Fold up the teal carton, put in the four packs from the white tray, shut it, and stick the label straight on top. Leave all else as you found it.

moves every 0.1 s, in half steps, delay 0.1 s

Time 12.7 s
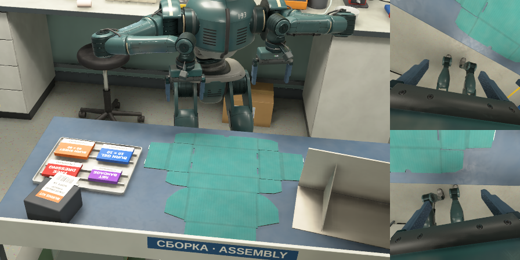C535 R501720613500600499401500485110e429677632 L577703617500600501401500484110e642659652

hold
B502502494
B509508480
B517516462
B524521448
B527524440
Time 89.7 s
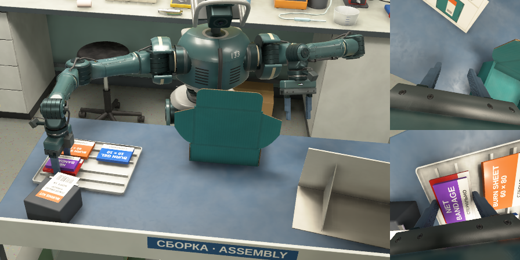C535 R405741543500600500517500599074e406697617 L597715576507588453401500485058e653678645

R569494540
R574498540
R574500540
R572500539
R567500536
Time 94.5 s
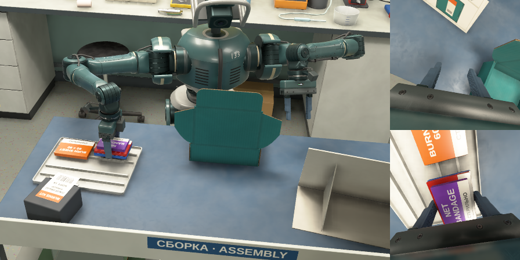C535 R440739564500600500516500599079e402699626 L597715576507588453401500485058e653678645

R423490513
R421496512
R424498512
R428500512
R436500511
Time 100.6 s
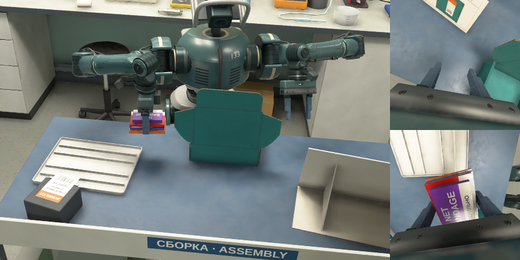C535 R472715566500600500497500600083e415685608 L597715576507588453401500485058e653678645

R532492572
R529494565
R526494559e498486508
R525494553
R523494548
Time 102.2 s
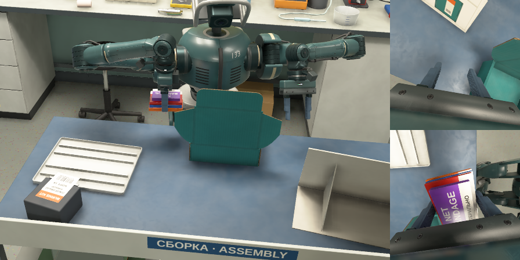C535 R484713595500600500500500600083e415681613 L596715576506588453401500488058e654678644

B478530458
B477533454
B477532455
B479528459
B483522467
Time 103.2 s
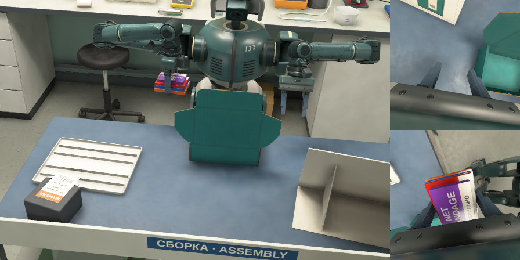C535 R488713624500600500521500598083e425681657 L593715581496588453400500509058e664678635

hold
hold
R520504481500498500500
R543508462500496500500
R554512450500496500500
R557512450500496500500
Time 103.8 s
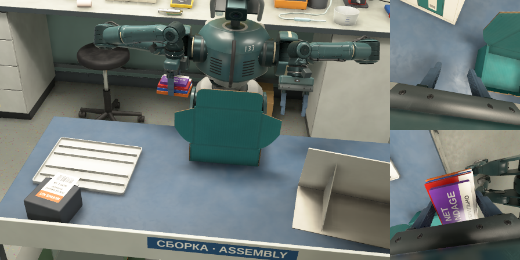C535 R492714620500600500520500598083e428679652 L593715581496588453400500509058e664678635

R558512448500496500500
R559514446500494500500
R560514444e554488450
R562514445498496499500
R563512444498496499500
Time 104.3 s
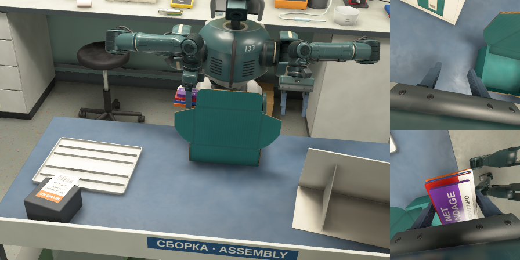C535 R507717606500600501515499599083e441677637 L593715581496588453400500509058e664678635

R563514444498494499500
R563514444
R562512445500496500500
R560512444500496500500
R559514446
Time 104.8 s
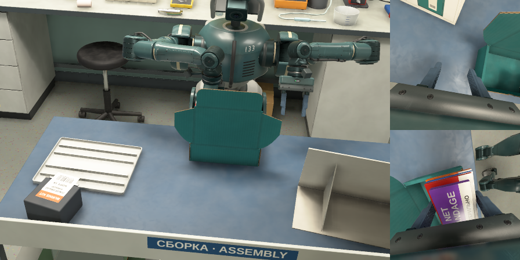C535 R524721590500600501511499599083e458677624 L593715581496588453400500509058e664678635

R551522451498498499500
R542532460
R526548476
R510558490
R501560498
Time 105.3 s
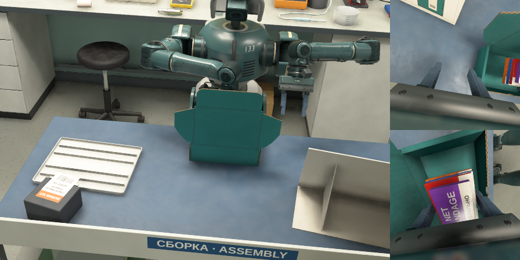C535 R536729579500600501510499600083e472681617 L593715581496588453400500509058e664678635

R498556499e496518495
R500548500
R500542500
R499534502
R497528501
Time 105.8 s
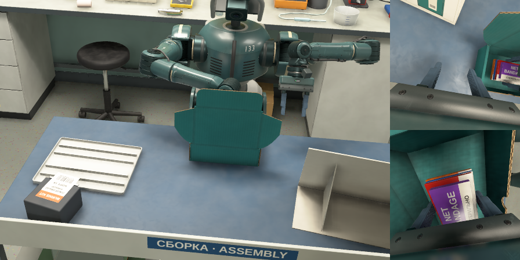C535 R537743578500600500510500600083e472687616 L593715581496588453400500509058e664678635

R500518500
R500512500500500500511
hold
R500500500
hold
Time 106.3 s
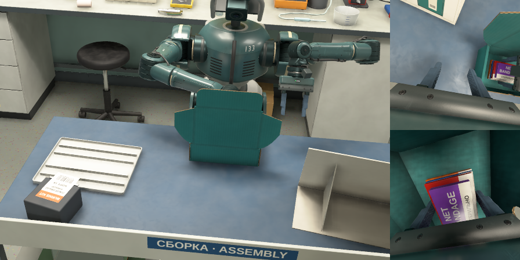C535 R537748578500600500510500600092e471689615 L593715581496588453400500509058e664678635

hold
hold
R500476500
R500450500 L497496498499496502500
R501426503 L477476491498480515500
R501418503 L454454483496462530500
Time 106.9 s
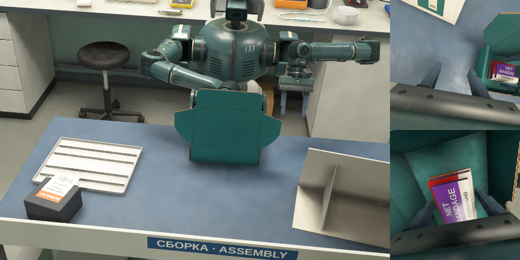C535 R537743578500600500510500600094e471687616 L593715581496588453400499508058e664678635

R501428503 L441442478495454536500
R499448502 L440440477493452535500
R493458500 L441440475492452537500
R484464500499496502500 L441440475494452538500e453460482
R472476500498472503500 L442440476494452538500
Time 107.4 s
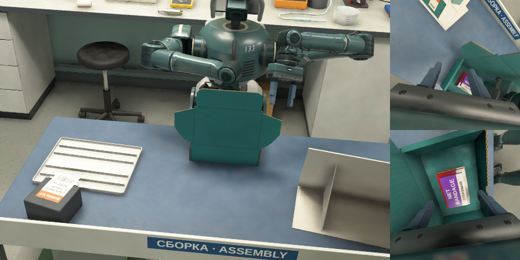C535 R536726579500600500510500600094e472679618 L579700575490583446410469470058e654670628

R464490502496444507497 L441440478495452536500
R460502502493432508500 L443444479493452535500
R458506501493430508497 L446446478492452537500
R457508503493430508500 L449450480494452538500
R459508504495430509497 L455454481494452538500
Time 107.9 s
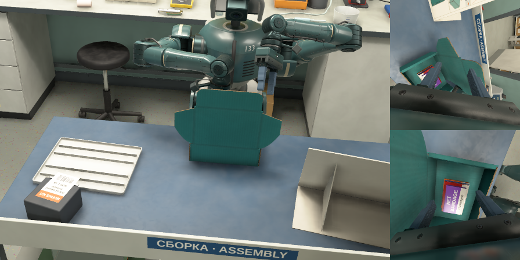C535 R527724580496600494464504593088e465679620 L564685569489577437447442439058e639660624

R460508502495430509500e459504518 L461458484492452537500
R460508502493430508497 L468466488494456534500
R458506501493428508500 L482480492496472523500
R458506501493430508497 L493494496
R460508502495430509500
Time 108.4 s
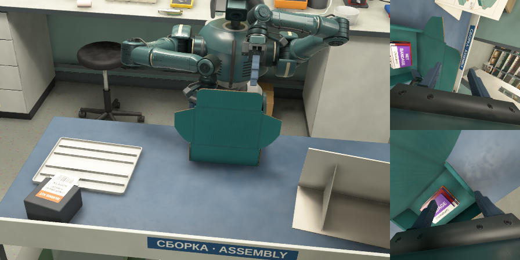C535 R515726580495599485414504552082e453682625 L554675565493571430492429429058e628655623

R461508503496434507497
R476504502497458505500
R493500500499486502497
hold
R500500500500500500497
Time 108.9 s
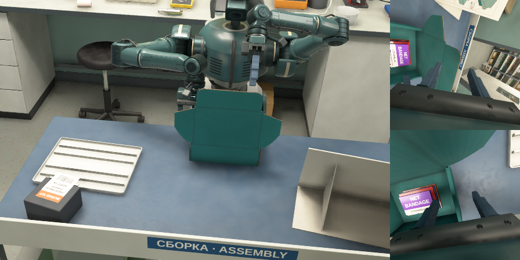C535 R508727581498598479400500509073e445685629 L554675565493571429493429430058e628655623

hold
R500500500500500500497
hold
R500500500500502500497
R500500500500502500467
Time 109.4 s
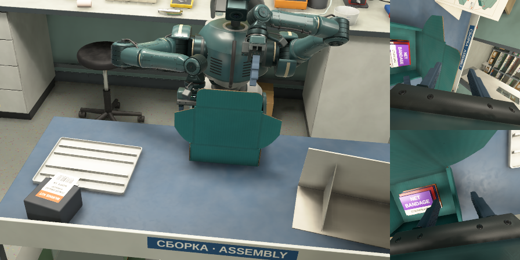C535 R508727581498598479400500509067e445685629 L554675565493571430493429430058e628655623

R502518501500500500500 L499508490
R503546499500500500460 L499522474
R501564498500500500460 L499534462
R501564498500500500462 L498538460e495512485
R502544501 L498534460
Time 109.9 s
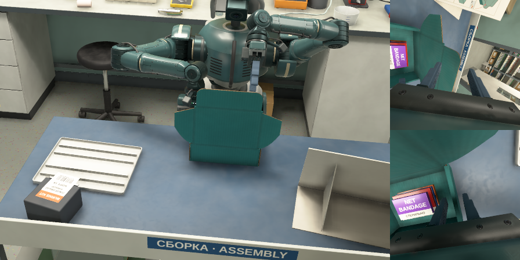C535 R508735580498598479401500510029e445689629 L554679560493571430493429430058e627657621

R501518503 L498532464
R500504500 L498528471
L499518478500500500486
L501512491496500500500
L501510503487500502472
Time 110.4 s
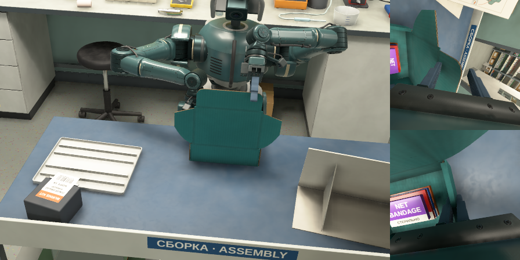C535 R509740580498598479401500510008e444691628 L553687552493571430493429430058e626660618

L503512511477500503500
L503512515470500504460
L503514515464500502466
L502526513464500502490
L501542505464500502490
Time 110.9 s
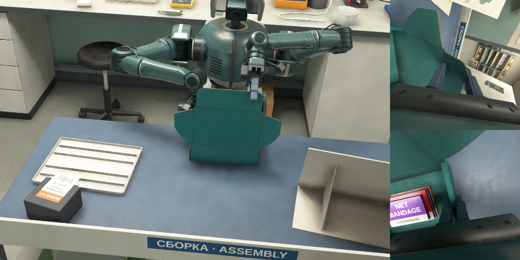C535 R509740580498598479401500510008e444691628 L554688555491552415495415448036e631661619

L503548499464498502464
L500538496461498503500
L501524491460500502500
L500516488461500503500e486522480
L500512488460500505500e473506487
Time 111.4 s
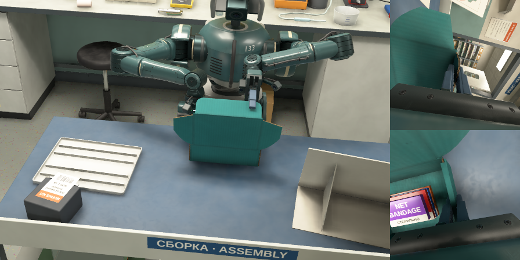C535 R509740580498598479401500510008e444691628 L554695556490518402498402482005e632666616

L496508491463500504500e434448510
L497506489466498503500e387400539
L501500491476498502500e393414542
L504496493e445462524
hold
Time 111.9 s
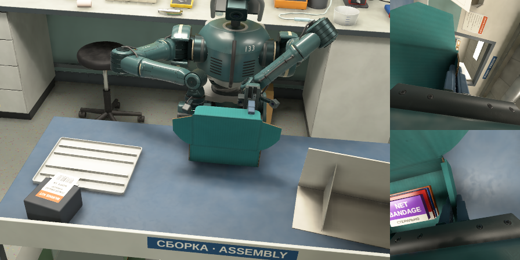C535 R508740580498598479401500511008e444691628 L553698554489487401502401513002e613654620

hold
L502494497496496500518
hold
hold
hold
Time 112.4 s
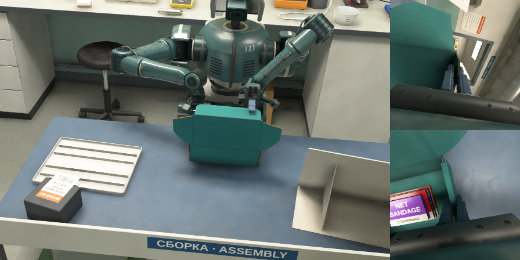C535 R509740580498598479401500511008e444691628 L554697554489486402502401514013e612652621

R499502502502498501525 L501502498500498500514
L504488514517498498500
L507464543544498495521
R499494502 L508446562561500494500e583444585
R499486502 L505442563568500493500e590474564
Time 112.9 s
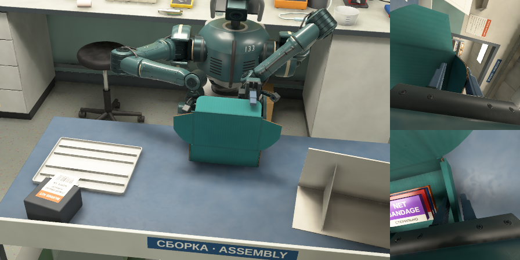C535 R508741580498598480401500510030e444691628 L555694557491501400500400499044e617647627

R501472498 L502444552570500494500e575506527
R501444498 L501436542573500494500e545520498
R493424500498506499500 L511438537568502493484e522516490
R469428505493526492500 L541466526546504496500
R444442509491546483500 L568490514524502498500
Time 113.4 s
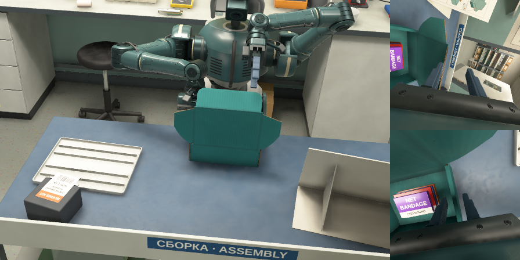C535 R508730581498598479401500512033e445686629 L556677571493560420494420441045e632646634

R433450512490554481500 L584502507514502496500
R431448511489554482500e452488555 L586502508511502497500
R432446502489554482500e460486553 L591502506511500497500
R439448486490554481500 L587506502511500497500
R458458457490554481500 L575520486511500497500
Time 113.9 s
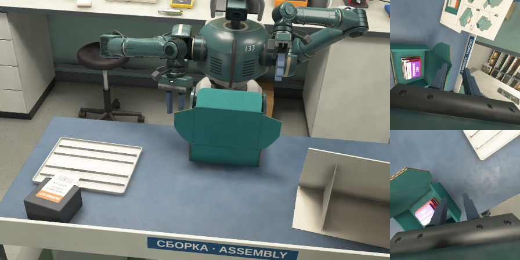C535 R491715583502595470418519554033e432683643 L578676573492572431491430429035e649654639

R477468431489556482500 L556538468512502495500
R495478421491554483500 L526550451512502495500e503518483
R499484421489554482500 L502558441511500497500e483508469
R500488428489554482500 L488558440511500497500
R500488436488554484500 L487554442511502497500
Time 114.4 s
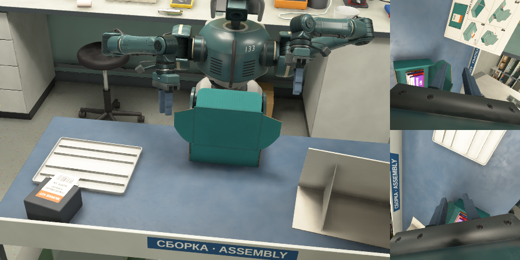C535 R485706567501592461459536584033e436681640 L589686564494579439488438422035e654660637

R502490444487554483500 L488552445510502499500
R503492455488548484500 L488548449510502499500
R500496477494526490500 L489544455511502497500
R500498493498508496500 L490542457511502497500
L491536463510502499500
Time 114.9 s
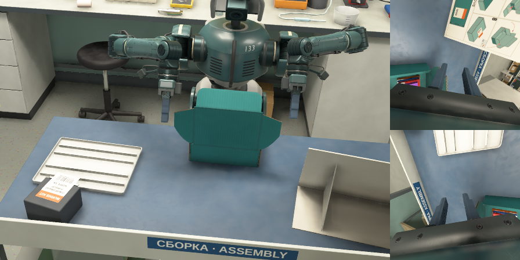C535 R486704554495589454502546589033e442679634 L586700550495585448486447416035e646664626

L494528471510502499500
L496516484
hold
hold
hold
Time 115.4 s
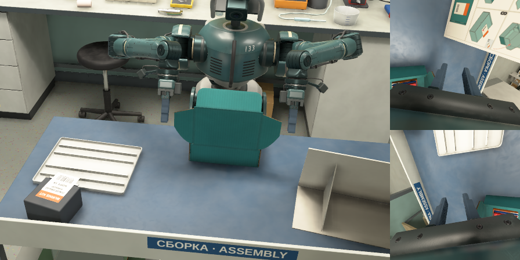C535 R485704554495588453502547588033e442680634 L584706543495588454484453413035e641667621

R512500503500502500500 L487500499
R522500506500504500500 L477500500500502500500
R523500513 L477500508
R515500518 L487498518
R512498519 L491498523e506490510
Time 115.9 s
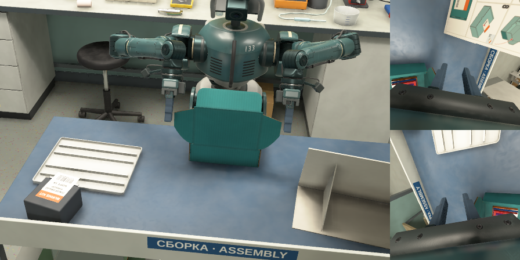C535 R489704555495588453503547588033e443679633 L581706544495588453483453413035e639666620

R511498520 L494500522e506490510
R514500524 L492502526
R519500527 L489502531
R526500531 L483502537
R532498532 L478502538
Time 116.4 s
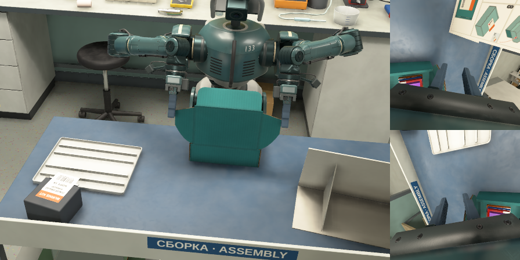C535 R491704561493588453504547588034e442678635 L580706550496588453483453413035e641664622

R535500532505500496500 L474502538505502503500
R532502528508500493500 L474504533509500505500
R533504523509506489500e509490496 L473506531511494509500
R535504520508514486500 L472506528512486511500
R536502514509520484500 L468506523511480513500
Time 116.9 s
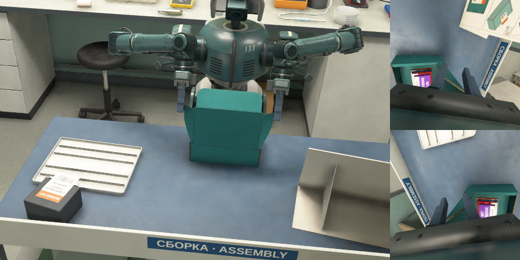C535 R498704569497590457507543590033e442677635 L574706560493590457486457411035e641663624

R536502509509524484500 L465506517513476514500
R535502504509524484500 L466504511513476514500
R533502498508520486516 L467502504512478511516
R514500492505512491500 L484500495508488507500
R498498487502504497530 L499496486502496504529
